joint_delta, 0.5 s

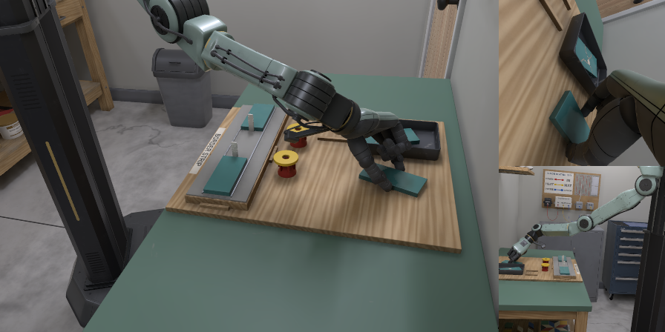R joints 51 47 34 49 -61 -126, 662 -502 29, 42 -40 -82, 70 72 1, 31, tips 18 21 148, 19 90 150, 8 52 84, -13 48 74. Torso joints 688. Camera 328 -1161 555, 6 82 -57, 99 -13 -7

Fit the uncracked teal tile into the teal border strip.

R498487539468483595485t502511499i502488498m500500493r500501494
